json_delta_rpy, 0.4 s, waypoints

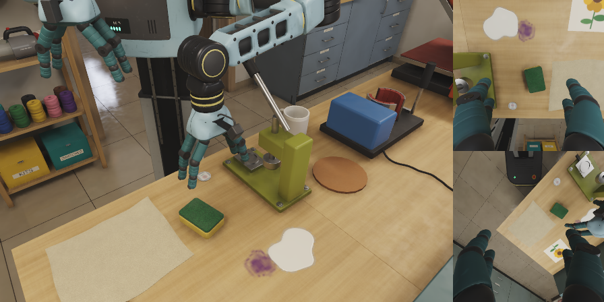R 473 52 388, 0 0 -100, 0 100 0, 112, tips 19 -66 131, 19 66 131, -19 66 131, -19 -66 131. L 474 273 190, 6 7 -100, 70 -71 -1, 112, tips 19 66 131, 19 -66 131, -19 -66 131, -19 66 131. Camera 971 366 620, -78 -11 -62, -13 99 -1

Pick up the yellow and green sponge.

{"right": {"position": {"x": -0.1, "y": 0.0, "z": 0.1}, "rotation": {"roll": 0.1, "pitch": -0.1, "yaw": 0.0}}, "left": {"position": {"x": -10.1, "y": -47.7, "z": -96.3}, "rotation": {"roll": 3.2, "pitch": -3.5, "yaw": 13.4}}}
